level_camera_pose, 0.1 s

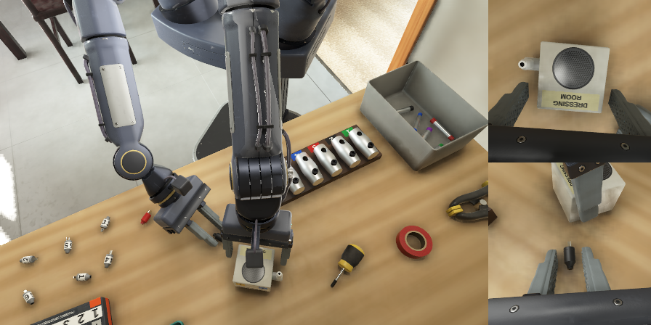R -95 630 203, 62 67 -42, -47 -12 -88, 28. L -12 605 153, -4 97 -25, -99 0 16, 94. Camera 648, -5 86 51, 100 6 0
R476658301562567458453488412028 L497651288496597475401500516094

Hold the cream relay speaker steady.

R476658301562566458453487413028 L497655288496597475401500516094
